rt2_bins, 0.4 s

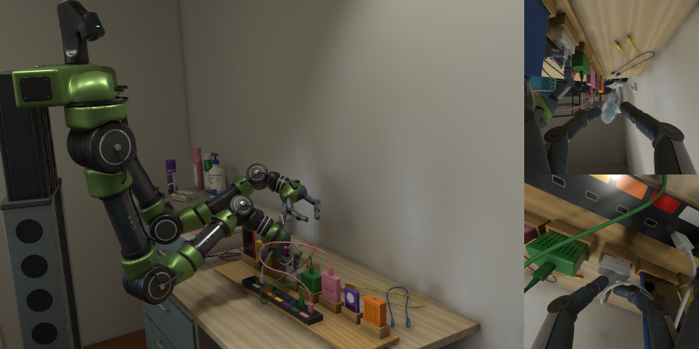R 577 -11 96, 44 15 -89, -68 70 -22, 52, tips 0 -13 146, 12 104 128, -12 8 143. L 665 63 212, 24 -81 -53, 97 19 15, 66, tips 0 20 145, 12 -104 128, -12 -21 146. Base. Camera 161 -1550 748, 21 95 -23, 97 -23 -5

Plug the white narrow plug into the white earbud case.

0 128 129 122 128 131 124 180 128 113 136 128 128 128 128 128 128 128 128 128 128 128 128 122 128 128 128 128 128 128 128 128 128 128 128 128
